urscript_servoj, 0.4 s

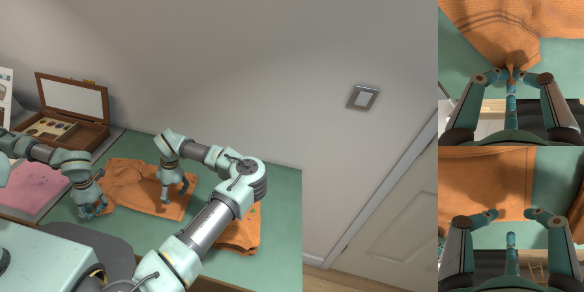R joints 102 29 -103 104 -111 96 -16, 482 -113 90, 1 0 -100, -50 -86 0, 51, tips 0 -33 147, 29 17 147, -29 16 147. L joints 84 38 -92 130 -132 107 -2, 367 136 23, 0 0 -100, 50 -87 0, 4, tips 0 10 144, 8 -5 143, -9 -5 144. Torso joints 263. Base. Camera -70 -363 819, 76 13 -63, 25 -96 10
servoj([1.7795, 0.5052, -1.7980, 1.8183, -1.9430, 1.6812, -0.2727]) # right
rq_move(164) # right
set_thumb([0.000, -0.033, 0.147]) # right
set_index([0.029, 0.017, 0.147]) # right
set_middle([-0.029, 0.016, 0.147]) # right
servoj([1.4593, 0.6555, -1.6105, 2.2674, -2.3043, 1.8724, -0.0331]) # left
rq_move(249) # left
set_thumb([0.000, 0.010, 0.144]) # left
set_index([0.008, -0.005, 0.143]) # left
set_middle([-0.009, -0.005, 0.144]) # left
set_torso([0.263])
set_base([0.000, 0.000, 0.0000])

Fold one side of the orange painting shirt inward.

servoj([1.6992, 0.5755, -1.8326, 1.9401, -2.0280, 1.6143, -0.1784]) # right
set_middle([-0.028, 0.016, 0.147]) # right
rq_move(255) # left
set_thumb([0.000, 0.000, 0.139]) # left
set_index([-0.005, 0.003, 0.135]) # left
set_middle([0.005, 0.003, 0.135]) # left
set_base([0.000, 0.000, -0.0002])
